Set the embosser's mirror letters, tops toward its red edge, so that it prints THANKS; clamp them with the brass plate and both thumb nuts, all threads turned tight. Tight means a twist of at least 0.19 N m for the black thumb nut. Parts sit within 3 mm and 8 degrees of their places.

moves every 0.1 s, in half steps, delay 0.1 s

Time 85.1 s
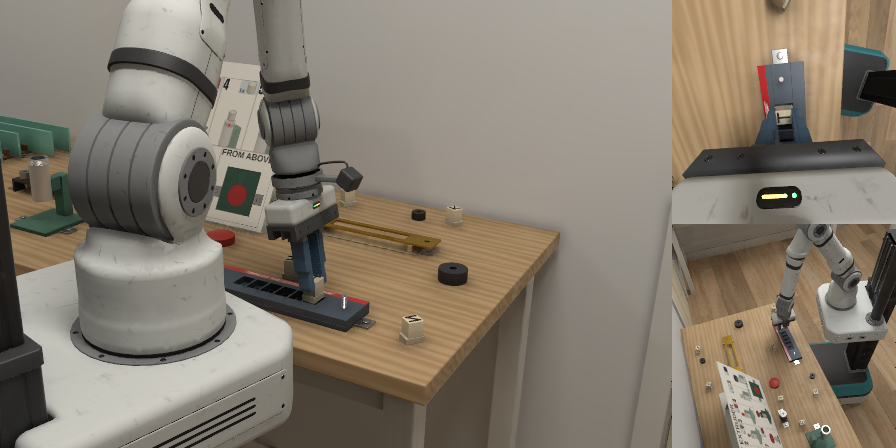C520 R496617508515598491450500414021e476471486

R503504503
R505504504
R506504502
R507502501
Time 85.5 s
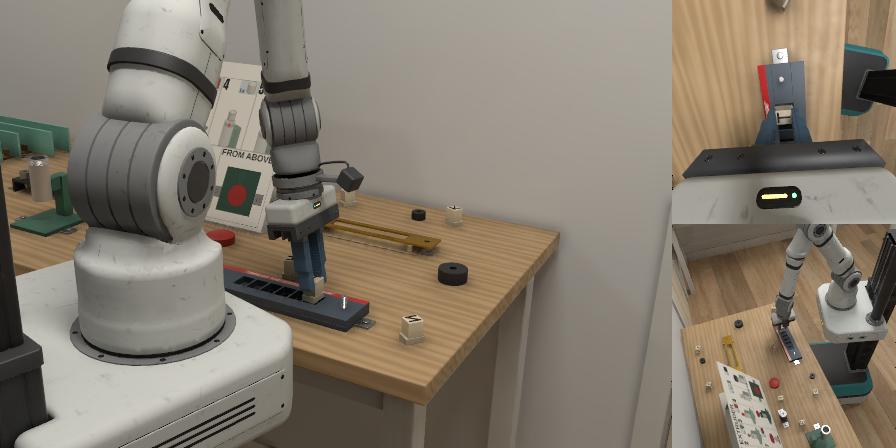C520 R496617508515599491450500414021e476471486

hold
R507502501501500498500
R503502503
R500504503
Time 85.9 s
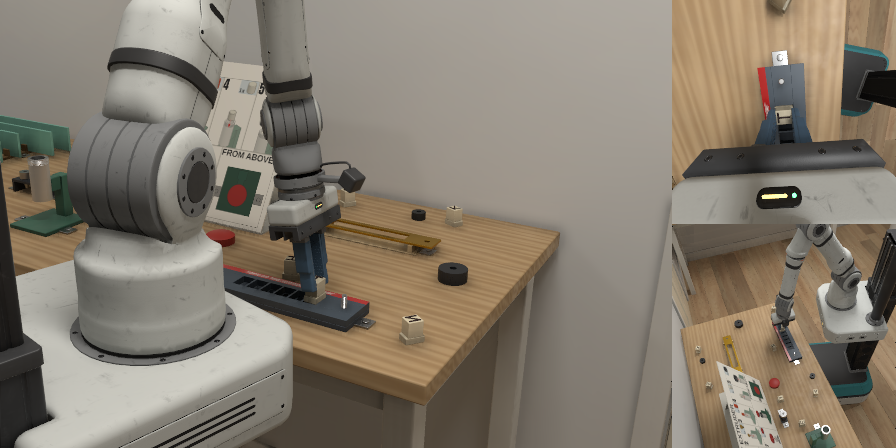C520 R496617508515598491450500414021e477471486

hold
R500506503
hold
R502506501
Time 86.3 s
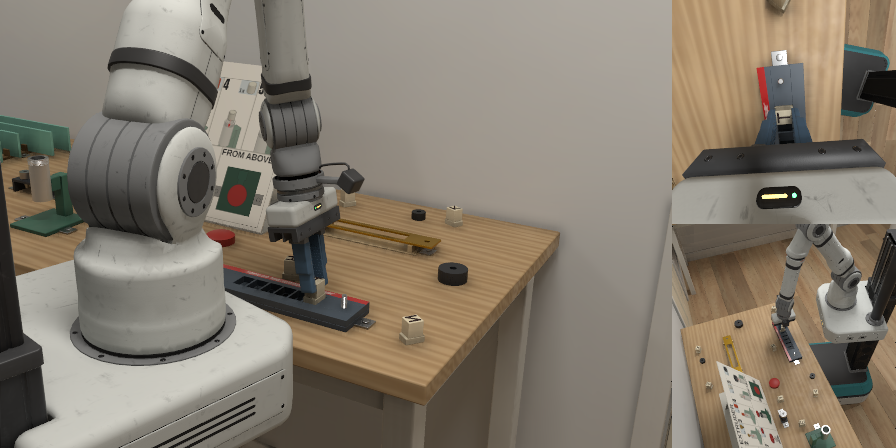C520 R496617508515598491449500414021e477471487

hold
R502502501500502500500
R501502498
R501504498499500502500
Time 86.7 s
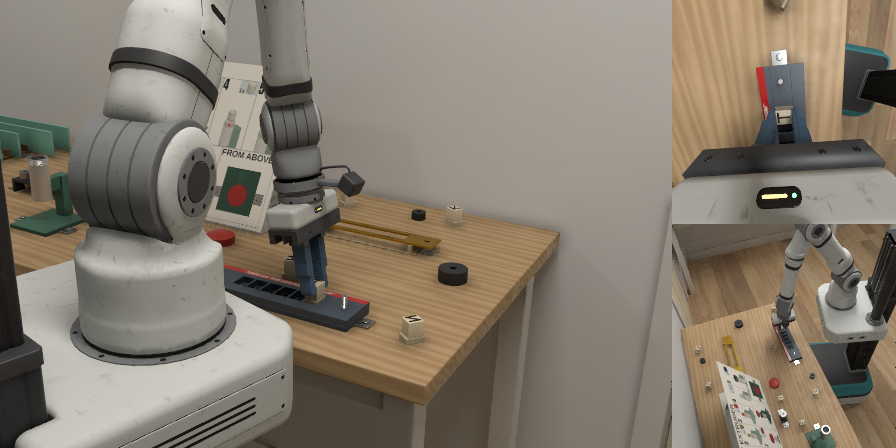C520 R496618508515598491449500414021e477472487

R501506498
R501506498
R501506498
R501504498499500502500
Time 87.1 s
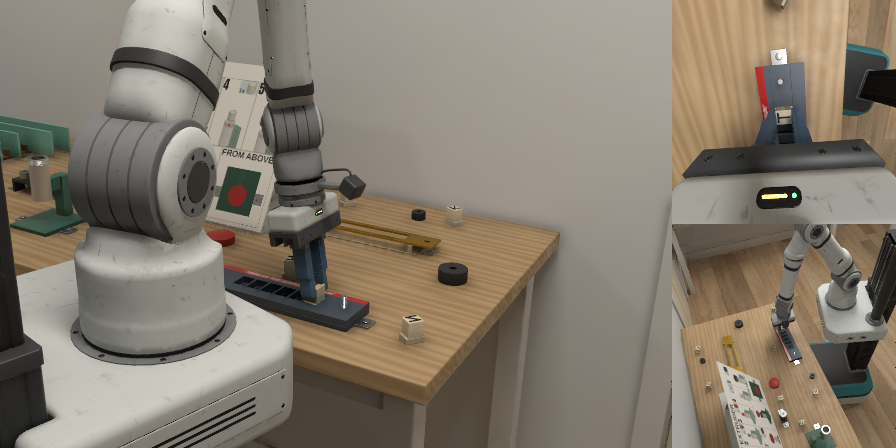C520 R496619508514599491450499414021e478472488

R501506498
hold
R501508498
hold
